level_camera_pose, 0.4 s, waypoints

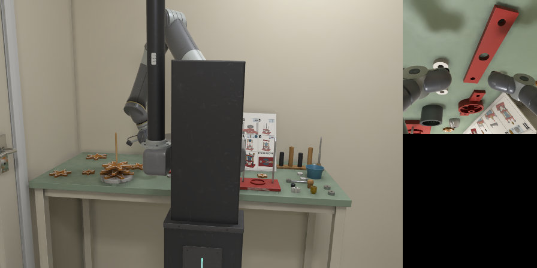R -181 430 1503, 36 92 14, -13 -10 99, 39, tips 0 -32 158, 30 124 157, 0 30 160, -30 122 159. Base. Camera 491, 0 19 98, 100 -2 0
R455608626536592514487490599039t500500500i500500500m500500500r500500500 B500500500

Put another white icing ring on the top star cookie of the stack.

R468618617539591515485491598039m500501500r500502498
